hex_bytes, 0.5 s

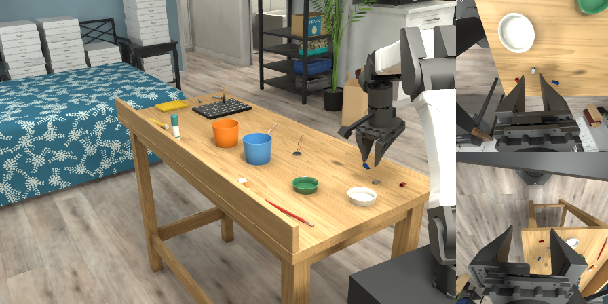R 566 409 892, -2 100 0, -91 -2 -42, 75. L 341 494 1003, 14 98 14, -64 -2 77, 31. Camera 1378, -2 41 91, 100 5 0

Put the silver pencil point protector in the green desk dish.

8008008008008008000006DD8599FA85679EA7E973
